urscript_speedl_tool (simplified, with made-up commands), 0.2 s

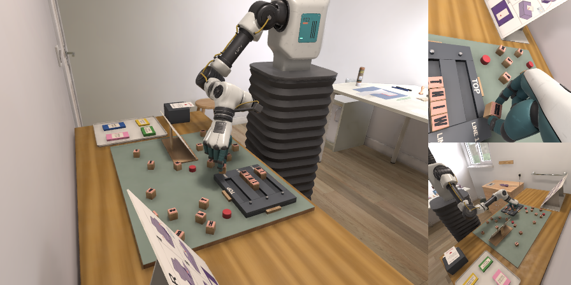R 32 445 753, 1 100 0, -28 0 -96, 9, tips 16 31 124, 16 65 125, 7 45 63, -10 42 57, -22 41 51. Base. Camera 534, 1 44 90, 100 -2 0

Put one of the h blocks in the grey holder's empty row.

speedl(in_tool([0.030, -0.003, 0.001, -0.01, -0.01, 1.14]), a=5)
rq_move(255)
set_thumb([0.000, 0.000, 0.000])
set_index([0.000, 0.000, 0.000])
set_middle([0.000, 0.000, 0.000])
set_ring([0.000, 0.000, 0.000])
set_little([0.000, 0.000, 0.000])
set_base([0.000, 0.000, 0.00])
